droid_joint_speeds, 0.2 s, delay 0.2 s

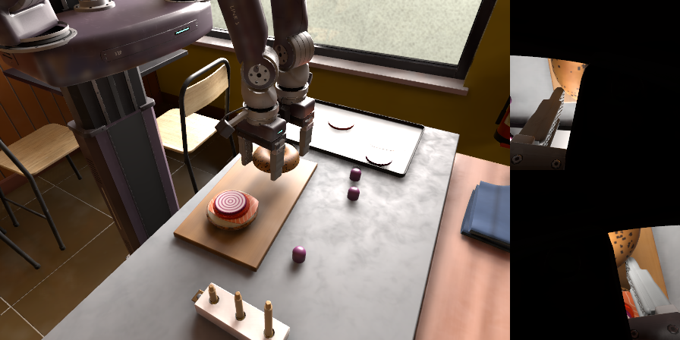R joints -31 55 21 87 -2 17 -54, 405 14 72, -1 -1 -100, 100 -7 -1, 73. L joints -11 43 39 87 -1 11 -80, 412 120 73, 0 0 -100, -100 5 0, 73. Torso joints 888. Base. Camera 738 -431 518, -48 61 -64, 80 60 -3

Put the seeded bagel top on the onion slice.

[0.33, -0.15, 0.12, 0.22, -0.02, -0.19, -0.31, 0.22, -0.37, 0.07, -0.09, -0.11, 0.00, 0.13, 0.38, 0.22, 0.000, 0.000, 0.000, 0.00]
